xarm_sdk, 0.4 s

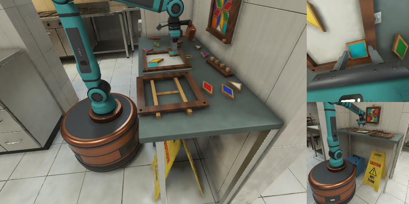R 587 -33 894, 0 0 -100, 3 100 0, 60. Camera 396 -921 1232, 4 78 -63, 99 -10 -6
arm.set_servo_cartesian([587.4, -32.8, 894.3, -180.0, 0.2, 178.5])
arm.set_gripper_position(466)

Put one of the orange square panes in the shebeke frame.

arm.set_servo_cartesian([589.1, -29.0, 903.3, -180.0, 0.2, 179.0])
